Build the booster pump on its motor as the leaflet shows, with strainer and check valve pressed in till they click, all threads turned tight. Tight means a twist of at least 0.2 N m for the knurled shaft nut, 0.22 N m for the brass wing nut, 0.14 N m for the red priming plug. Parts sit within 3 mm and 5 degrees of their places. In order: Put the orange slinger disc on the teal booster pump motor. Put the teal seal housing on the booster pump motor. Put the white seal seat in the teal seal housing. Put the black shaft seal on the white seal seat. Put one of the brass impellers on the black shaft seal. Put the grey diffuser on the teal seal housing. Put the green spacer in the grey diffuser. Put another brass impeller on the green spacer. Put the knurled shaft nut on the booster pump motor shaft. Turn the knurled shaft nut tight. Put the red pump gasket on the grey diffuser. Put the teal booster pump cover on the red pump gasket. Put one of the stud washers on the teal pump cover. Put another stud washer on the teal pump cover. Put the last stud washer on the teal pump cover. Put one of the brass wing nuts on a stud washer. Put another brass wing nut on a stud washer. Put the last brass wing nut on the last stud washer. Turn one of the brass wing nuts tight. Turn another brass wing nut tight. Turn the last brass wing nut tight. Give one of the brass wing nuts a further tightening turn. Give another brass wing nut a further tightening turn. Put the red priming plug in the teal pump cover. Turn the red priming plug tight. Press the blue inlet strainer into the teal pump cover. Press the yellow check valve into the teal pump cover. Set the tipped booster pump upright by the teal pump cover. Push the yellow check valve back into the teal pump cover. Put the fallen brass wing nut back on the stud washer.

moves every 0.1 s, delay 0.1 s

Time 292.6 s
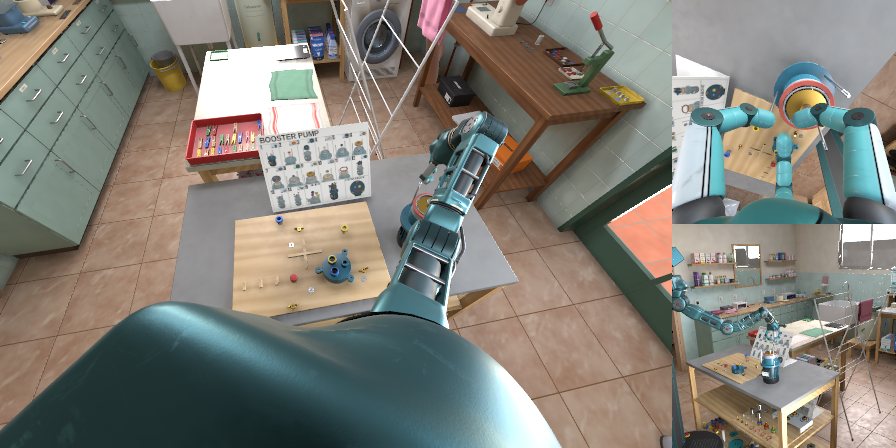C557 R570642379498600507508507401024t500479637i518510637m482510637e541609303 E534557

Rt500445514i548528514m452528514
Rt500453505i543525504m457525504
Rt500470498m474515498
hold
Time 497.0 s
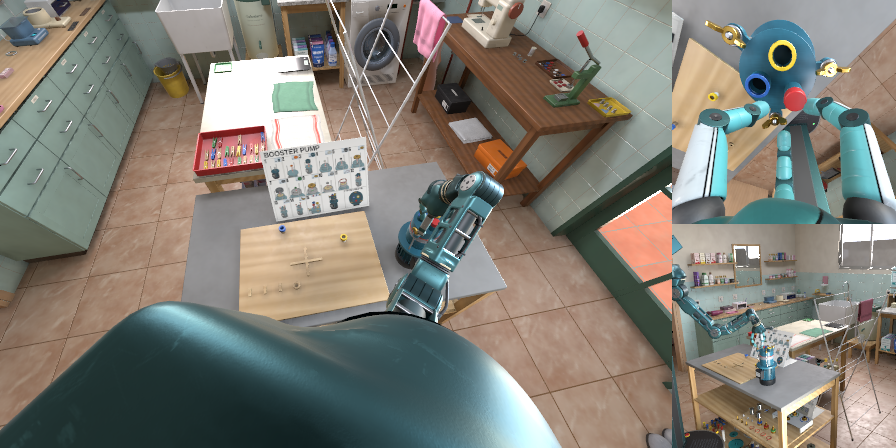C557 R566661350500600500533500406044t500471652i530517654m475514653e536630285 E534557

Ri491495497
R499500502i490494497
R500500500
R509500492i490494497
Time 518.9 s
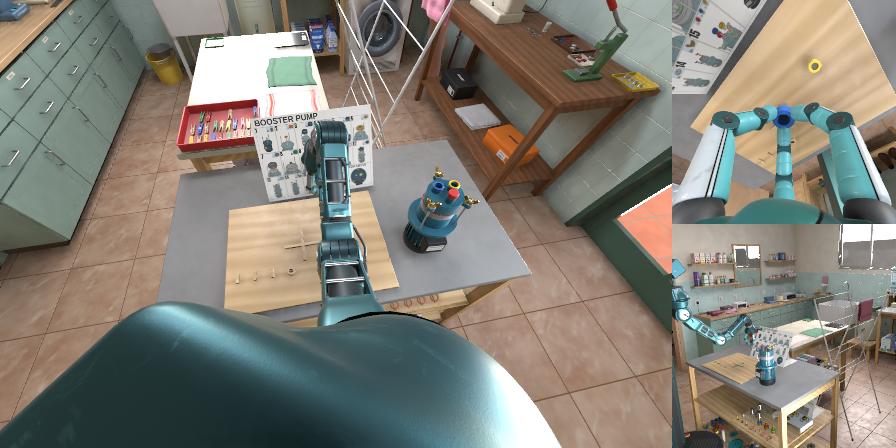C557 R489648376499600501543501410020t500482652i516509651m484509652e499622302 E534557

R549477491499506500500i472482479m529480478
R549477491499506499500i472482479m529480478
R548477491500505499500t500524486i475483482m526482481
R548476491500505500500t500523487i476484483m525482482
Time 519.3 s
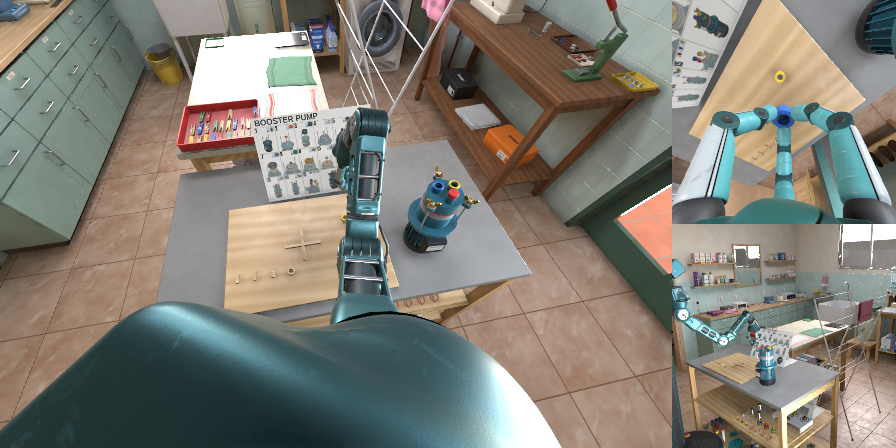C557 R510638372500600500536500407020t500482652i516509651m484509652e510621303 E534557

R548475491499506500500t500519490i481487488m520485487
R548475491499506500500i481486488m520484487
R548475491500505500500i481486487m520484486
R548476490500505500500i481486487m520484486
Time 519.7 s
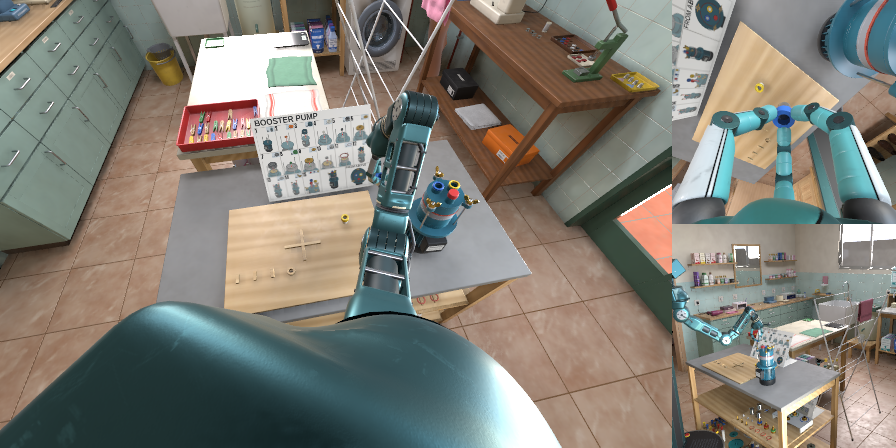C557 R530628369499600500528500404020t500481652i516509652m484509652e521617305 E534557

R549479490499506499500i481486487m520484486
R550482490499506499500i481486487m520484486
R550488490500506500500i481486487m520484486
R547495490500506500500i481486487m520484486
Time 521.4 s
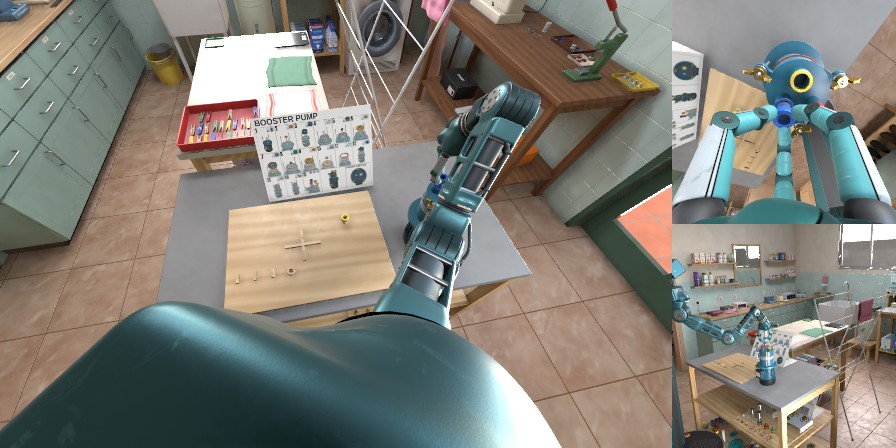C557 R566622362500600500513500401021t500482652i516509652m484509652e543609302 E534557

Ri481485487m519483486
Ri481485487m519483486
R500500500i481485487m519483486
R500504500t500520489i481485487m519483486
R500509500i482485487m519483486
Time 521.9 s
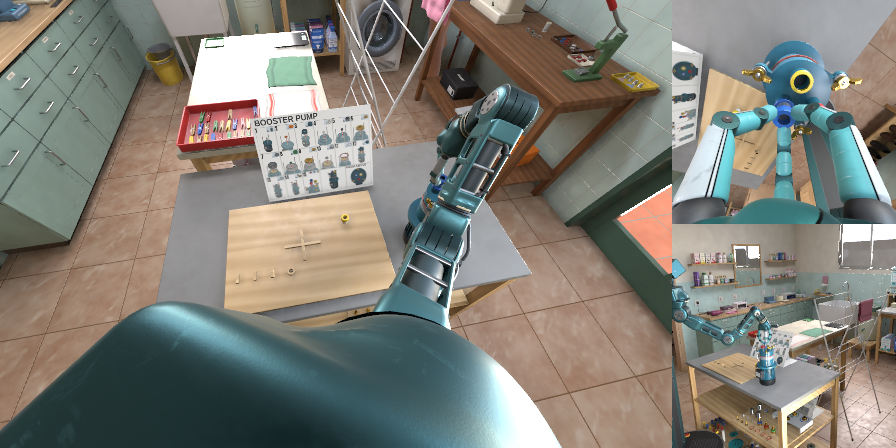C557 R566623362500600500513500401021t500482652i516509652m484509652e543609302 E534557

R500509500i482485487m519483486
R500507500i482485488m519483487
Ri482485488m519483487
Ri482485488m519483487
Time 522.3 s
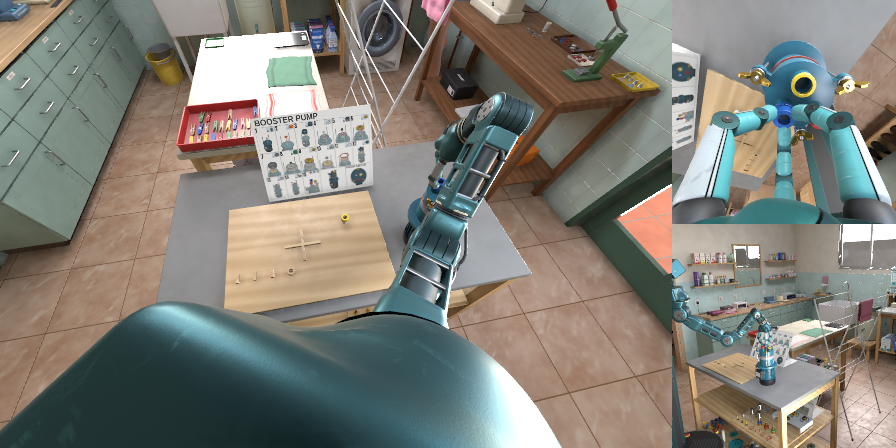C557 R566626362500600500513500401021t500482652i516509652m484509652e542611301 E534557

Ri482485488m519483487
Ri482485488m519483487
R500500500i482485488m519483487
R500503500i482485488m519483487
R500506500i482485488m519483487
R500507500i482485488m519482487
R500510500t500523487i479483485m522481484
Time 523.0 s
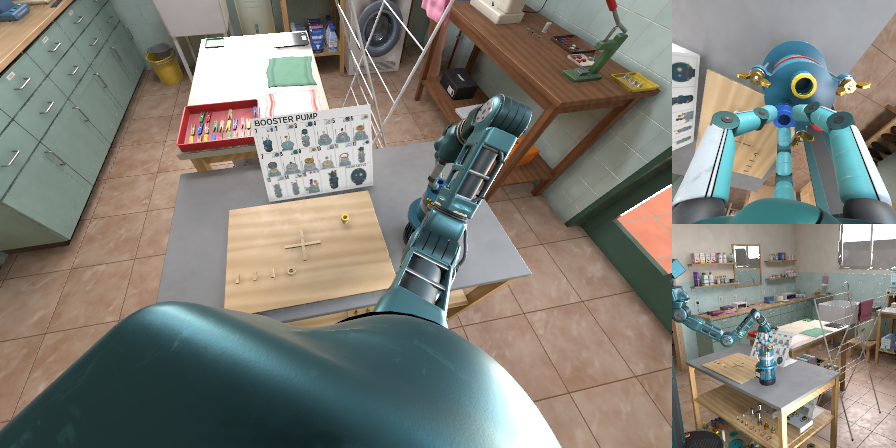C557 R566627362500600500513500401020t500482652i516509652m484509652e542611301 E534557

R501513500t500525486i476482483m525479482
R501515500t500527483i474481480m527478478
Rt500525485i470483478m531482477
Ri471483479
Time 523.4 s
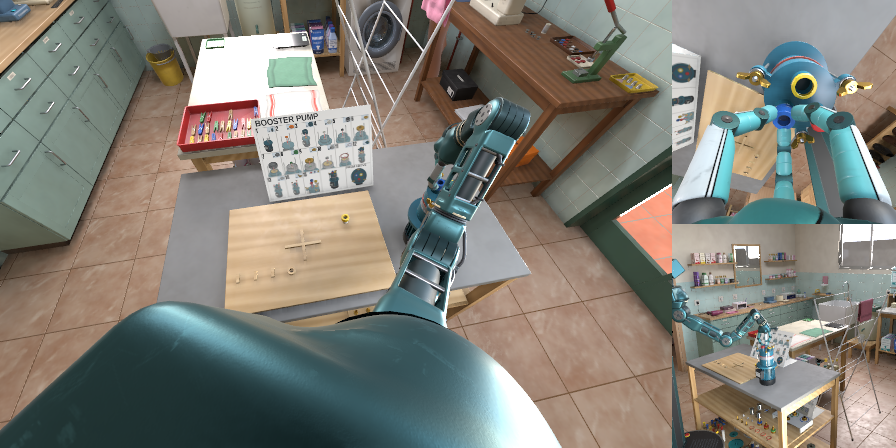C557 R566628363501600501513501401020t500482652i516509651m484509652e542612301 E534557

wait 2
R501509501
R501504501
R501501501
R500497501
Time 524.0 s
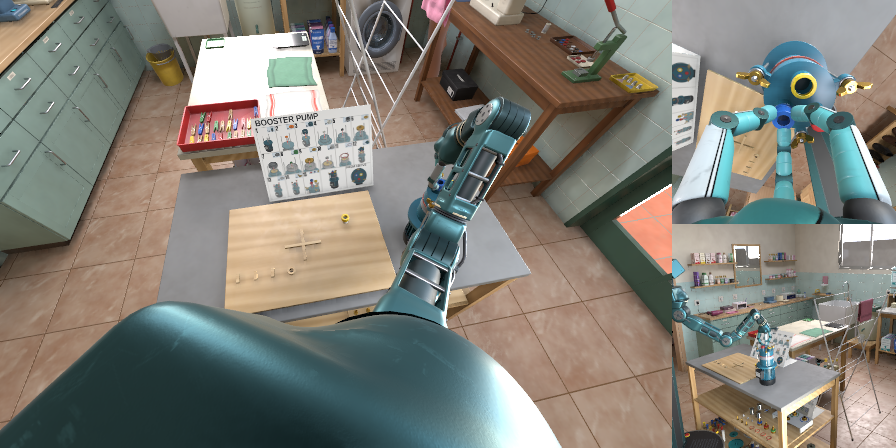C557 R566628362500600501513501401020t500482651i515509651m484509651e542612301 E534557

R500497501
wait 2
Rt500514494i484491491m517490491
Rt500501500i499500500m501500500
Rt500499500i501500500m499500500
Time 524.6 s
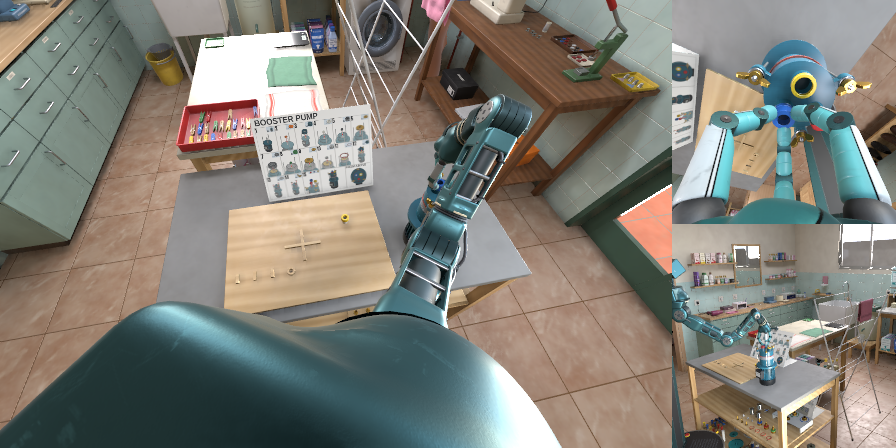C557 R566627362500600500513500401020t500482651i516509651m484509652e542611301 E534557

Rt500499499i501501499m499500499
Rt500498499i501501499m499500499
Rm499500499
Rt500498500
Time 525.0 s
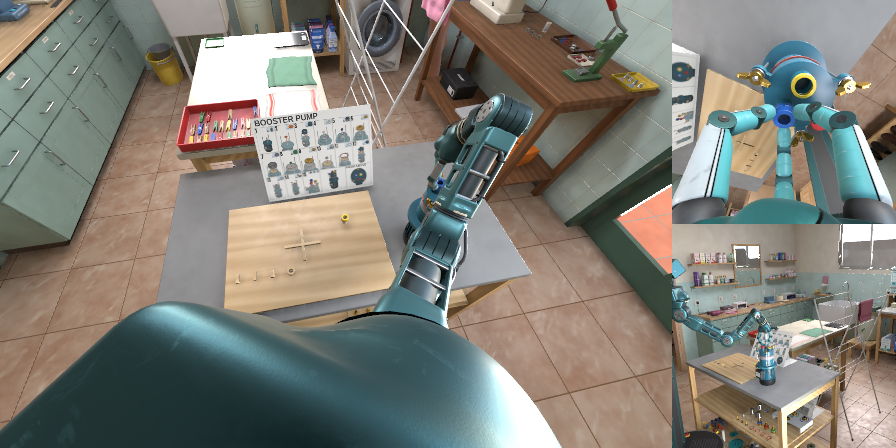C557 R566627362500600500513500401026t500479651i518511651m481511652e542611301 E534557

Rt500499500
R499495500
R497485500500499500500
R486482503500496500500i501500500m499501500
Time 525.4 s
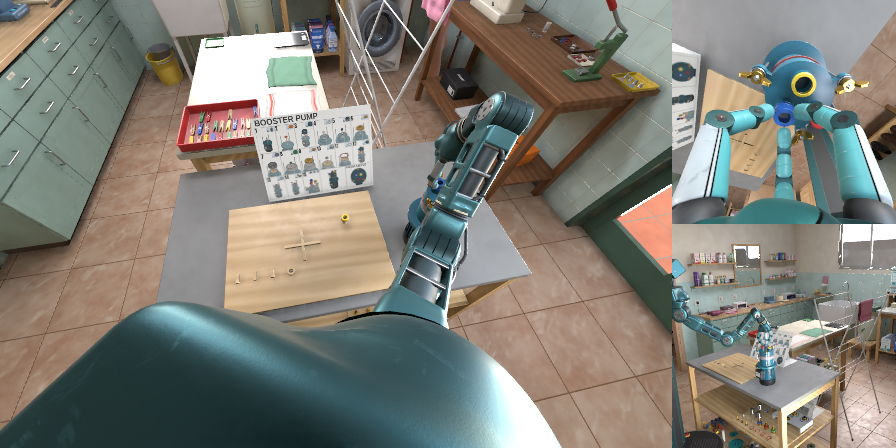C557 R566625362500600500513500401027t500478651i519511651m481511652e542611301 E534557

R469486507500492500500t500499501i502501501
R457499510500489500500t500498501m498501501
R454513511500487500500i502501501
R457525510500487500500
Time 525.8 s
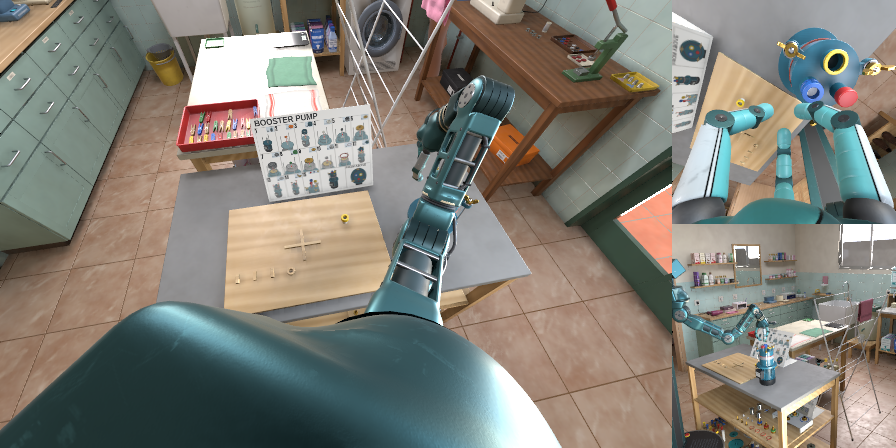C557 R552622365500600500526500403030t500476652i520512652m480512652e537609305 E534557

R461532509500487500500
R464536508500488501500
R466539507500491501500
R468540507500493500500
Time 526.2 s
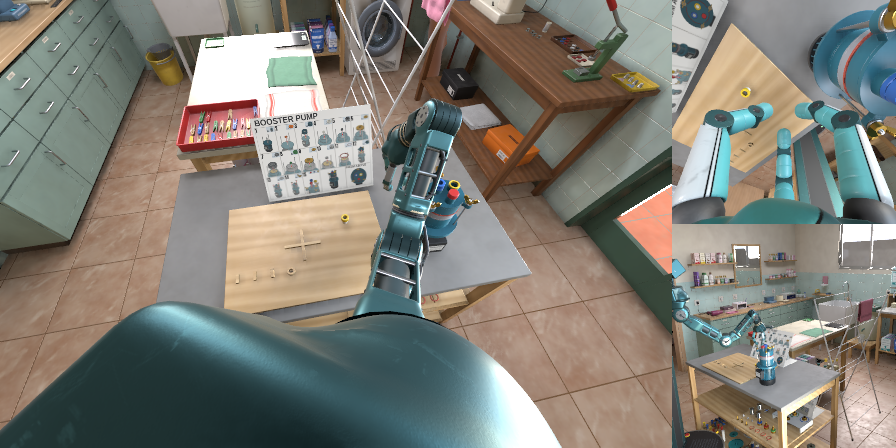C557 R536636369500600500543500410032t500476652i521512652m479512653e527617303 E534557

R470542507500494500500
R472543507500495500500
R473543506501496500500
R473543506501496500500
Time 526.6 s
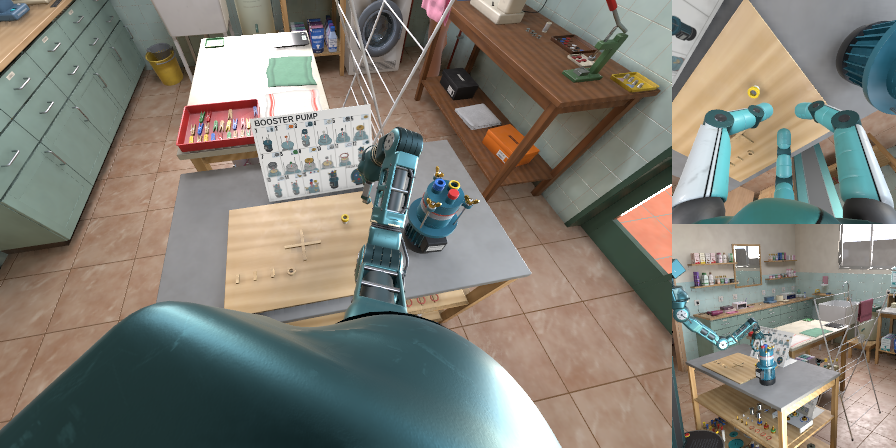C557 R523654371500600499550499413032t500476652i521512652m479512653e519624299 E534557

R472544506501496501500
R473543506500497501500
R475541505500497500500
R478535505501497500500
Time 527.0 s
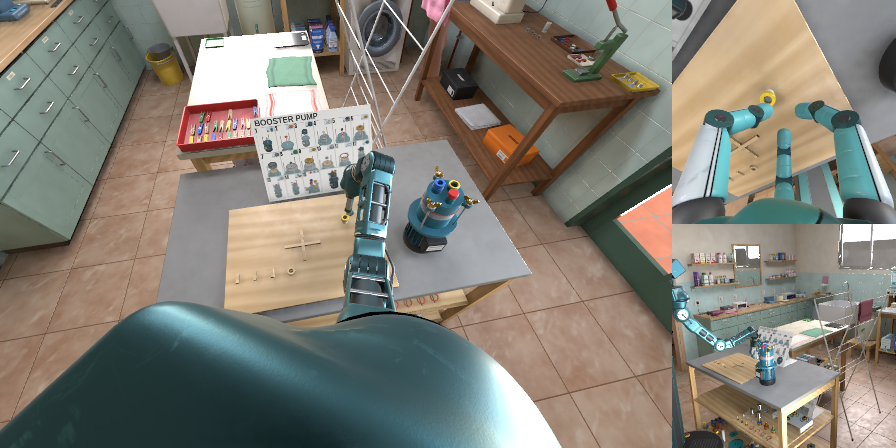C557 R511672374500600499554499416032t500476652i521512652m479512653e513628296 E534557

R483526504501498500500
R491516502501499500500
hold
R499501499
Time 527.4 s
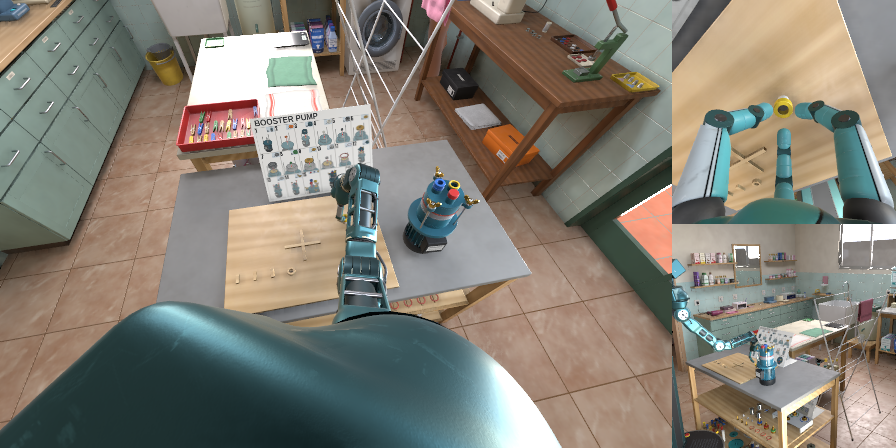C557 R506682375500600500557500418032t500476652i521512652m479512653e510629295 E534557

R500499500
hold
R500504500t500495500i505503500m496502500
R500511500
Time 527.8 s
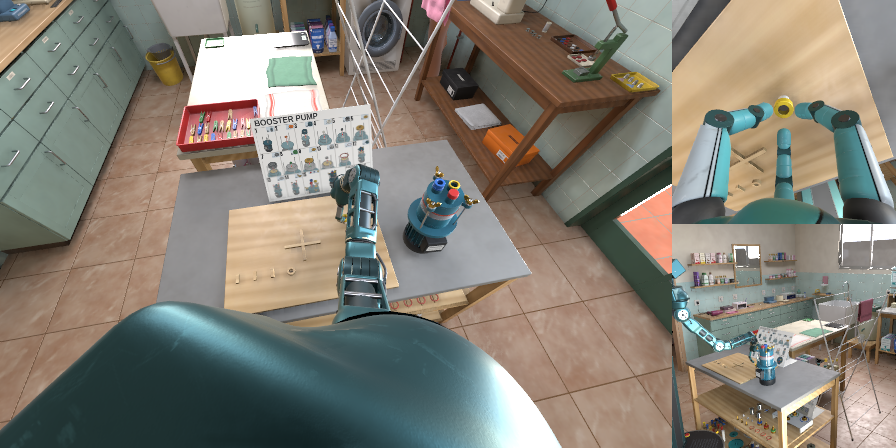C557 R505682375500600500557500418032t500476652i521512652m479512653e510629295 E534557

R500515500i504502500
R500513500m498501500
R500508500
hold
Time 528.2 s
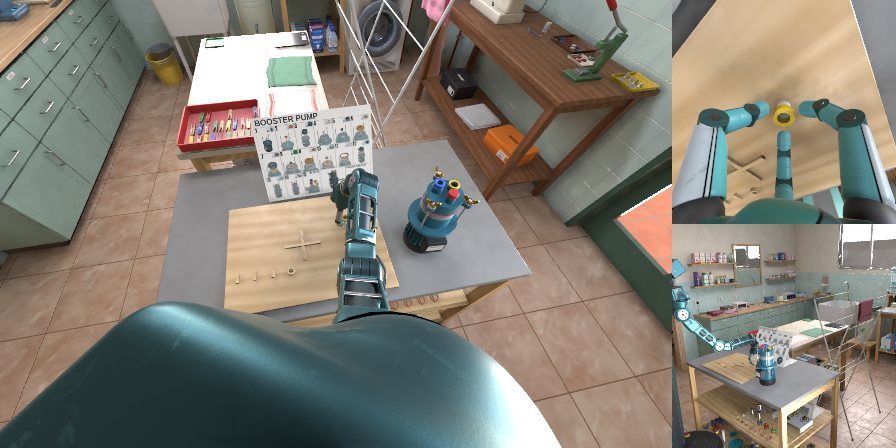C557 R505688375500600500557500418041t500471652i525515652m475514653e510629295 E534557

R500501499
hold
hold
Rt500504500i496498500m505497500
hold
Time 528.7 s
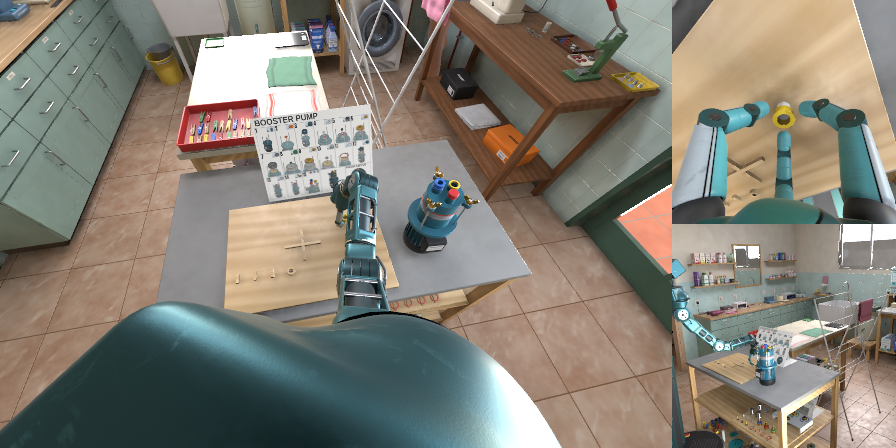C557 R505688375500600500557500418042t500471652i525515652m475515653e510629295 E534557

Rt500504500
Rt500504500i496498500m505497500
Rt500504500i496498500m505497500
Rt500504500i496498500m505497500
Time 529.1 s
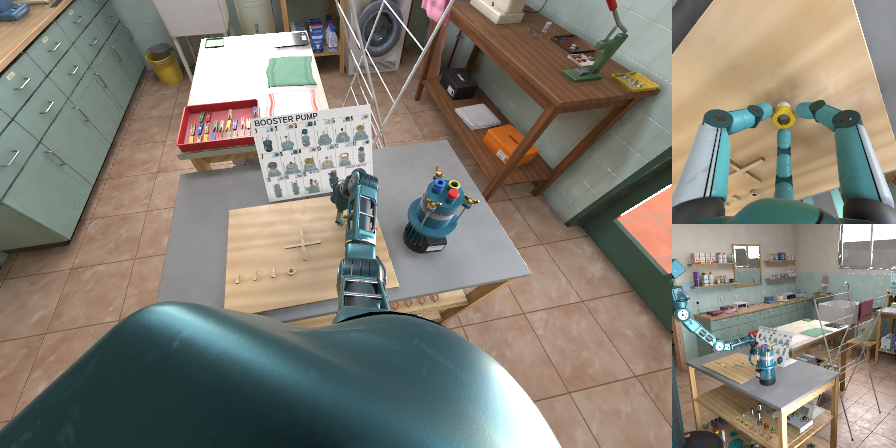C557 R505688375500600500557500418032t500476652i521512652m480512653e510629295 E534557

Rt500504500i496498500m505497499
Rt500504500i496498500m505497499
Rt500504498i494496497m507496496
Rt500514493i481489489m519489488
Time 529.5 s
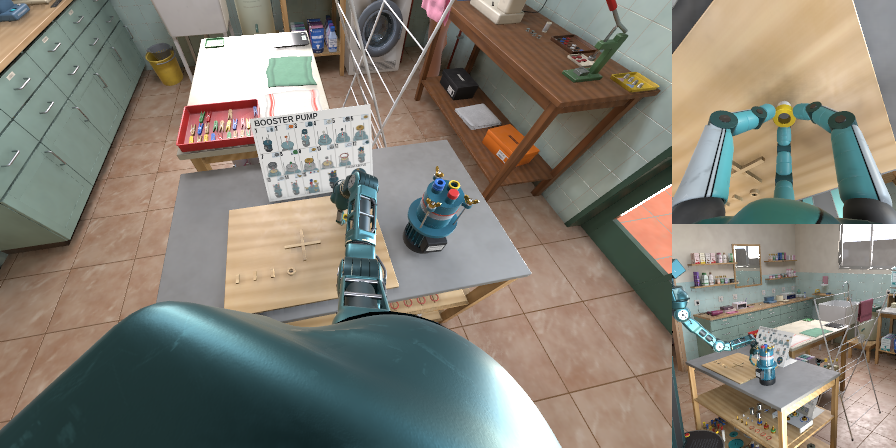C557 R505688375500600500557500418024t500479653i518511653m484509653e510629295 E534557

Rt500523487i471483479m529483478
Rt500525486i469482477m531482477
Rm530483478
Rt500523487
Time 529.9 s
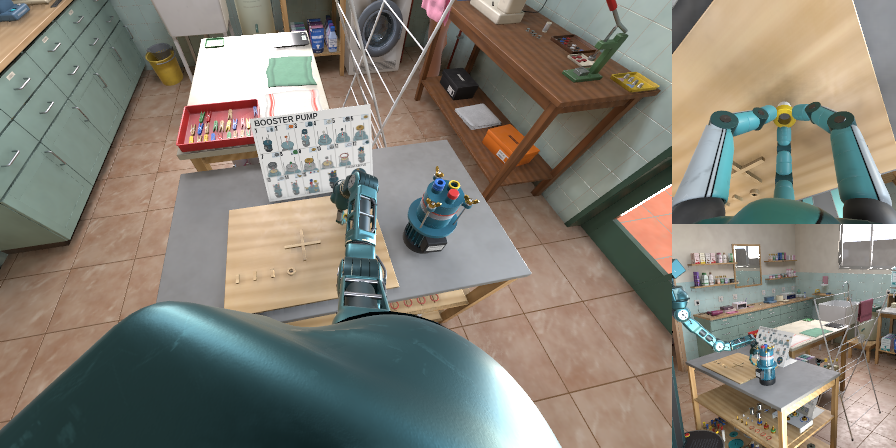C557 R505688375500600500557500418020t500482651i517510652m486508651e510629295 E534557

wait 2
R502490500
R506478500
R514468499500502500500
R522462498500503500500
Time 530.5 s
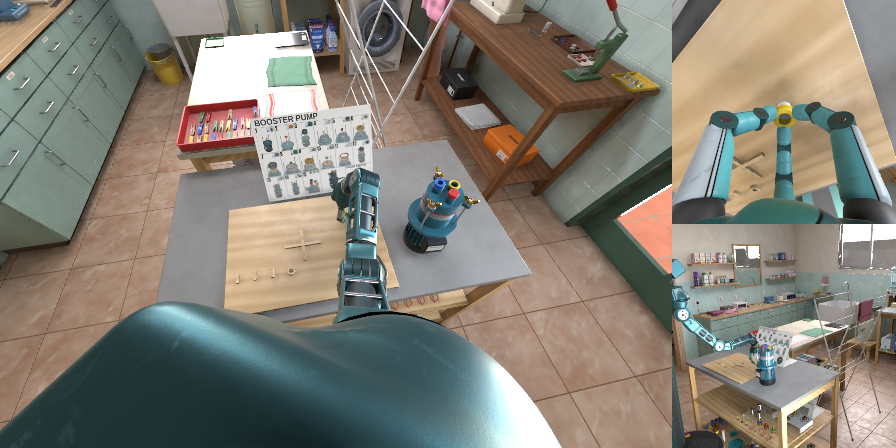C557 R506684375500600500557500418020t500482651i517510652m486508651e510629295 E534557

R529458497500503500500
R532457497499503500500
R532458497499504500500
R532458497499505500500
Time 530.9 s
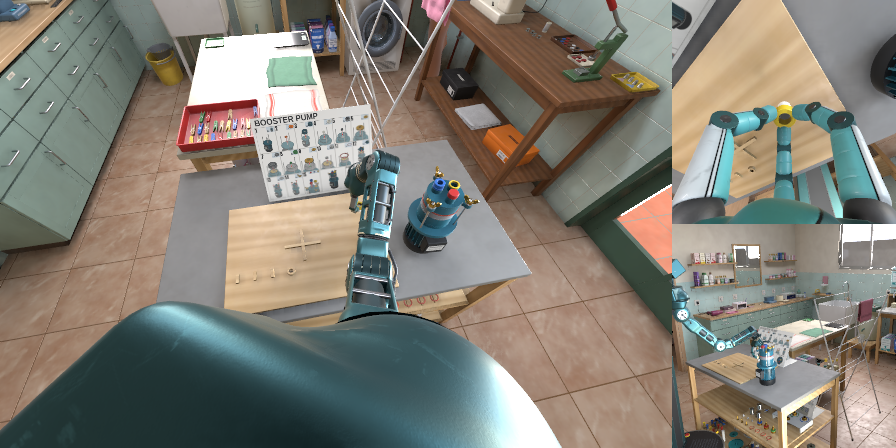C557 R518667374500600501553500415020t500482651i517510652m486508651e515627296 E534557

R532458497500505500500i469482477m529484479
R532457497500504500500
R532457497499504500500
R531456498499505500500
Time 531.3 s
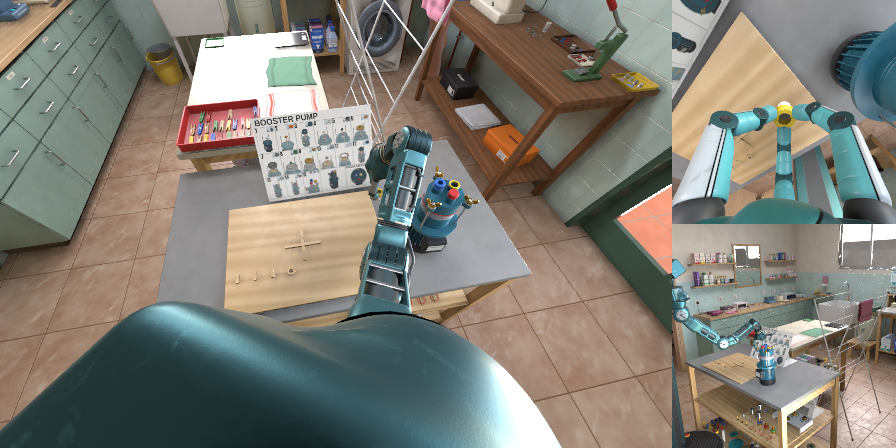C557 R531649373500600501547501412020t500482651i517510652m486508651e523621301 E534557

R530457499499506500500
R530457499500507500500
R533459498500508500500m529485479
R536462496500509500500m529485479
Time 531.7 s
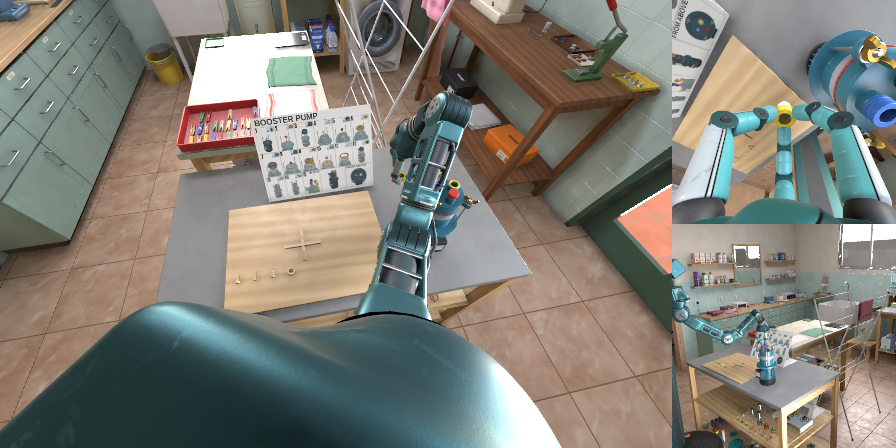C557 R544630372500600500539500408020t500482651i517510652m486508651e532611306 E534557

R541469493500510500500i469482476m529485479
R545476490500509499500m529485479
R546486486499509499500m529485480
R543495484500510500500i469482477m529485480
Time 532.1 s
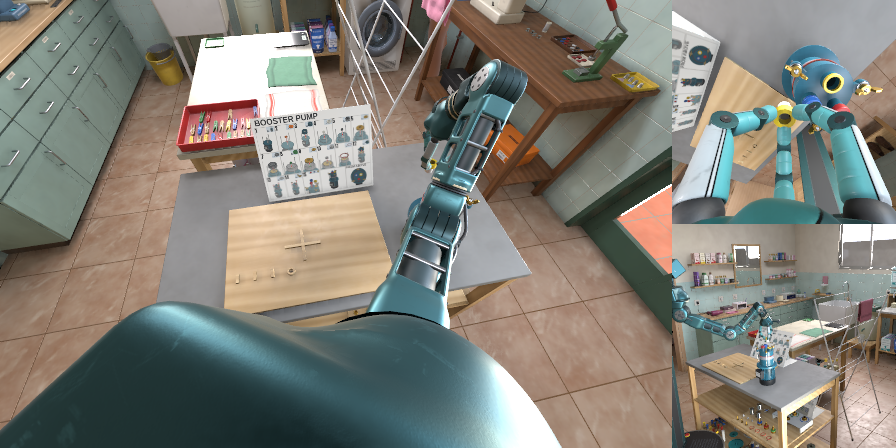C557 R561617369500600500527500404020t500482651i517510652m486508651e542601308 E534557

R533502485500509500500m529485480
R522506488500506500500t500518491i475485483m524489486
R511505493500503499500t500515492i477486485m521490488
Rm521490488
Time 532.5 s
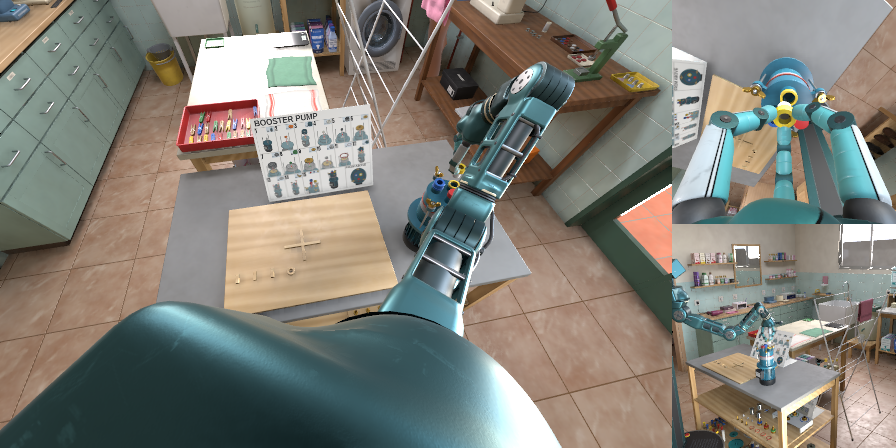C557 R576616364499600500515500401020t500482651i517510652m486508651e549600304 E534557

Rm522490487
Rm522490487
R500501500m522490488
R500508500m522490488
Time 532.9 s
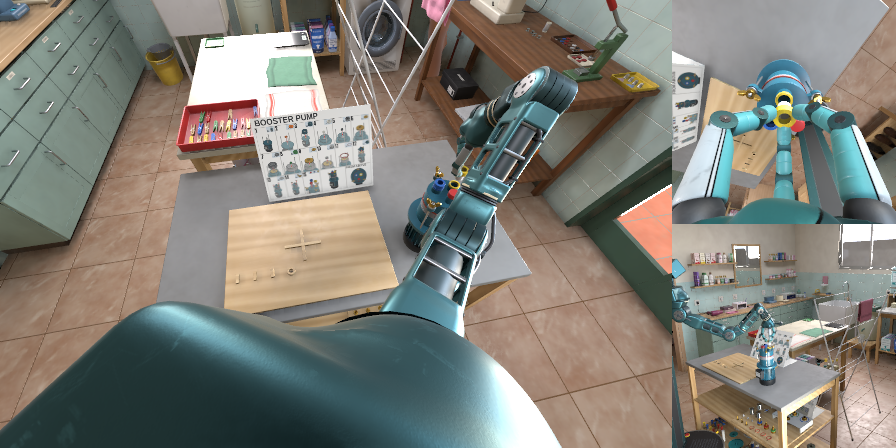C557 R577617363500600500514500401020t500481651i517510652m486508652e550601303 E534557

R500515500m522490488
R499515500m522490487
R499511500m522490487
R500505500m522490487
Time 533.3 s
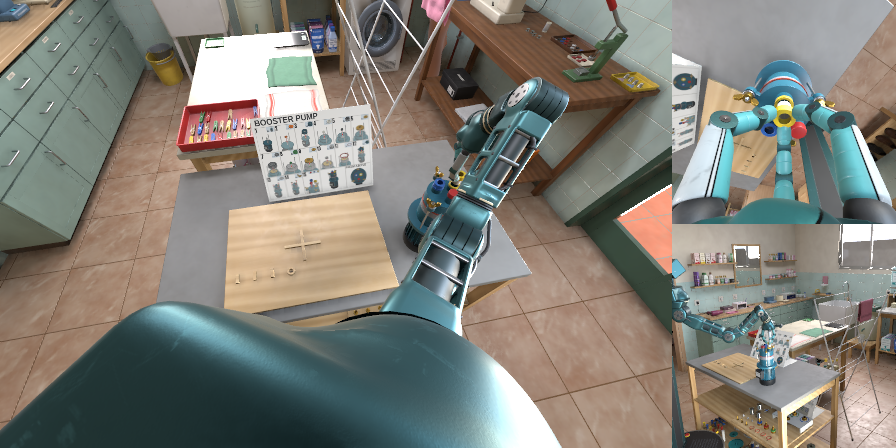C557 R577622363500600500514500401020t500481651i517510652m486508652e549603302 E534557

Rm522490487
Rt501517492i475485484m524489486
Rt501516492i477486485m522490487
Rm522490487
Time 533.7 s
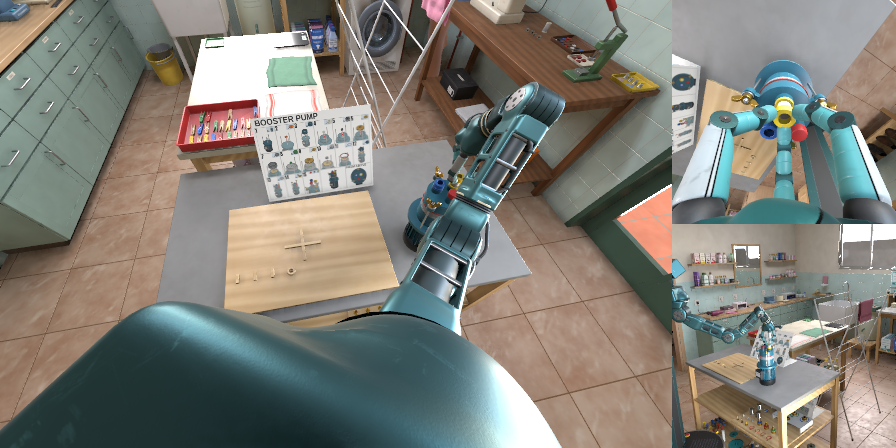C557 R577623363500600500514500401020t500481651i517510652m486508652e548604302 E534557

Rt501517492i475485484m524489486
R500503500t501516492i477486485m522490487
R500508500m522490487
R500510500m522491487
R500508500m522491487
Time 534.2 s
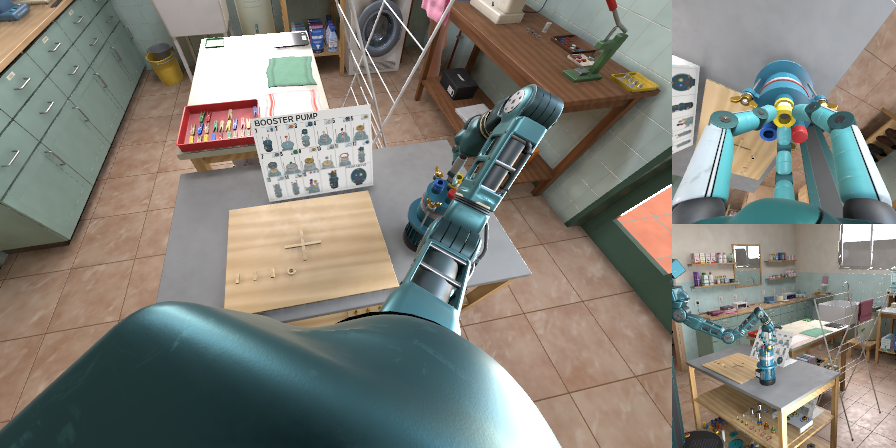C557 R577624363500600500514500401020t500481651i517510652m486508652e548605301 E534557

R500505500m522491487
Rm522491487
R501501500m522491487
Rm522491487
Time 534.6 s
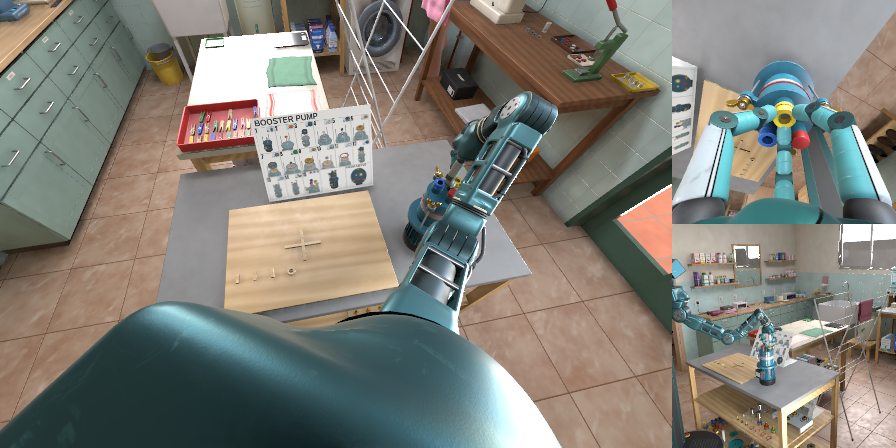C557 R577627363500600500514500401020t500481651i517510652m486508652e548606301 E534557

Rt501516492m522491487
R500501500t501516492m522491487
R500504500t501516492m522491487
R500507500t501516492m522491487
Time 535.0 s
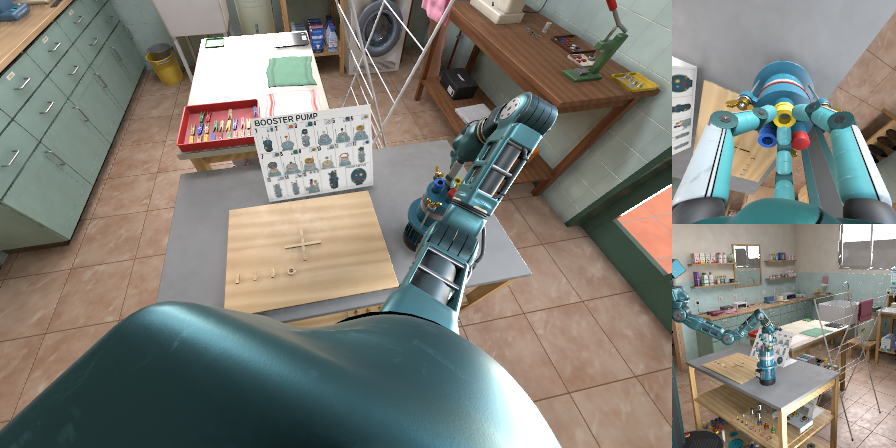C557 R577627363500600500514500401020t500481651i517510652m486508652e548607301 E534557

R501509500t501517491i475485483m524490486
R501511500t501520490i473484481m526488484
R501514501t501522488i470482478m529487481
R501515501t501523487i469482477m530486479
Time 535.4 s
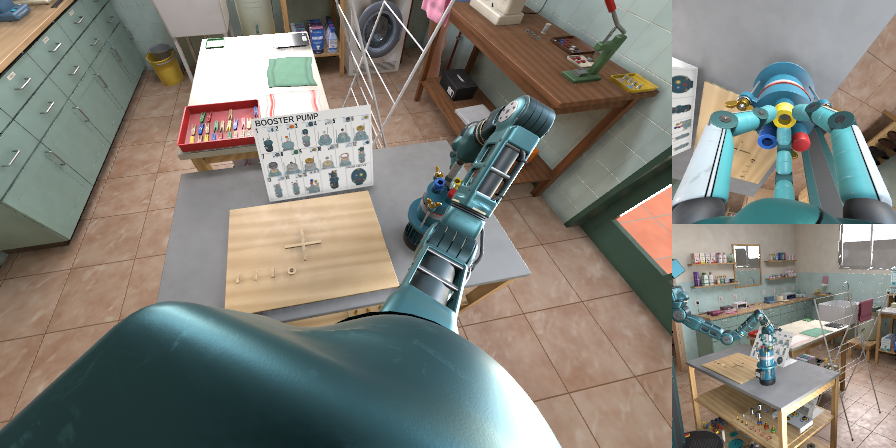C557 R577628364501600501514501401020t500482651i517510651m486508652e548607301 E534557

Ri470483479m530483477
hold
hold
hold
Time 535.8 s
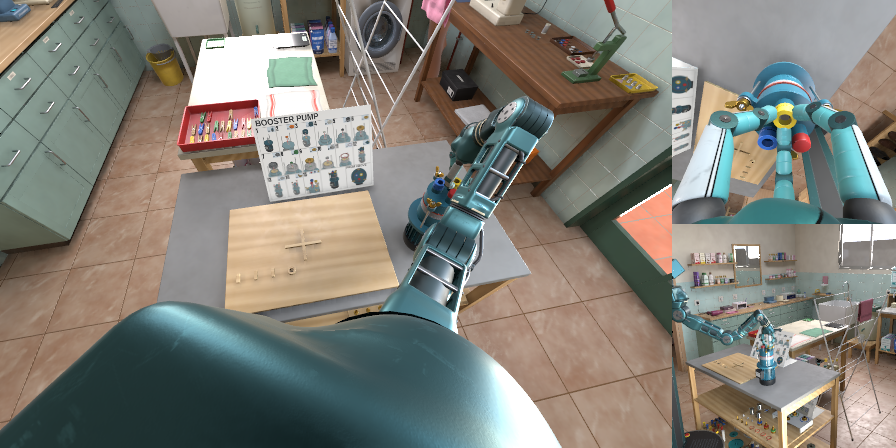C557 R577628364501600501514501401019t500482651i517510651m486508651e548608301 E534557

R502509500
R502504501
R502501501
R502497500
R501497500
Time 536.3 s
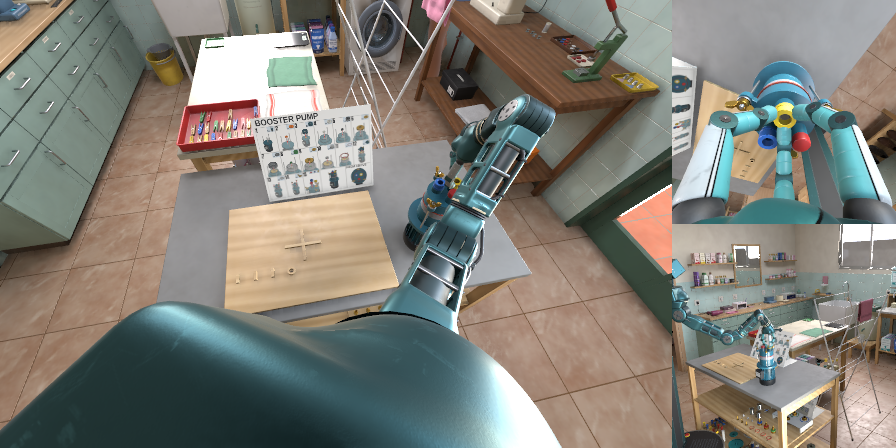C557 R577628363501600500514500401019t500482651i517510651m486508651e548607301 E534557

hold
hold
Rt500512494i483490491m516490490
Rt500501500i499500500m501500500
Rt500499500i501500500m499500500
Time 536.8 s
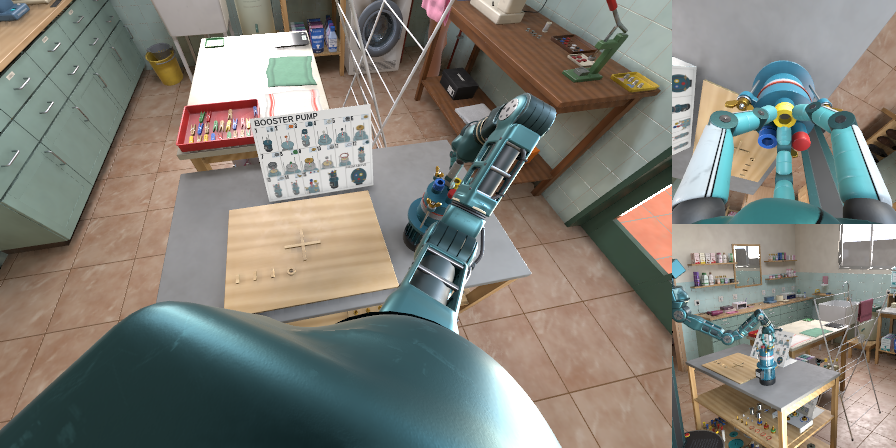C557 R576627363500600500514500401020t500481651i517510652m486508652e547607300 E534557

R501498500t500499500i501501500m499500500
Rt500499499i501501499m499500499
Rt500499499
hold
hold
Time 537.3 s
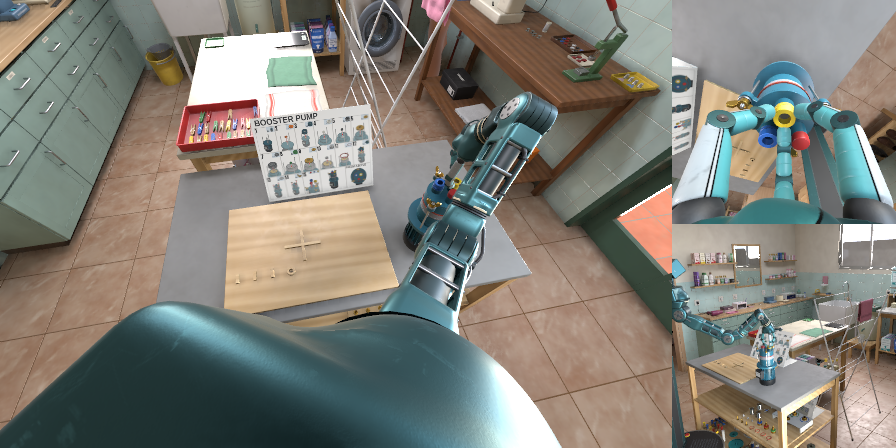C557 R577627363501600500514500401026t500479651i519511651m482510652e548607301 E534557

R501494500
R501483500500499501500i499500500m502499499
R503479501502494500500t500501500
R506485502504488499500t500500501i500500501m497502500
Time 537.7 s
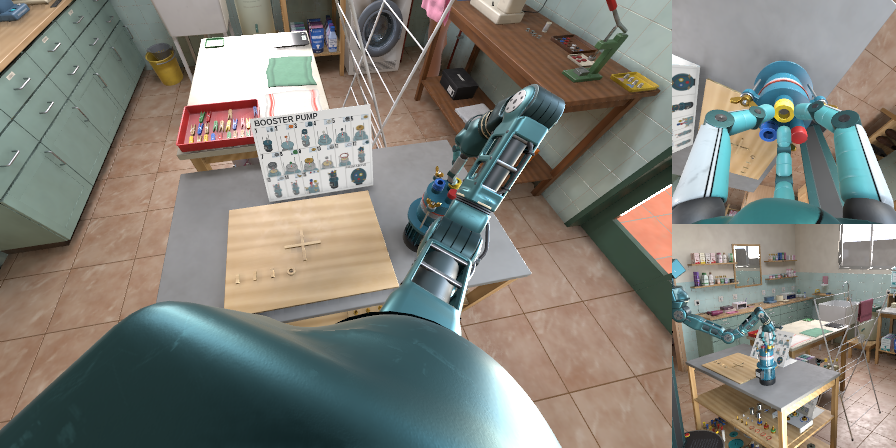C557 R577622363500600501515501401026t500478651i519511651m483510651e548604301 E534557

R508493503504483499500t500498501i501501501m496502501
R509496504505482499500m496503501
R509498504505481498500t500498501
R509500504505481498500
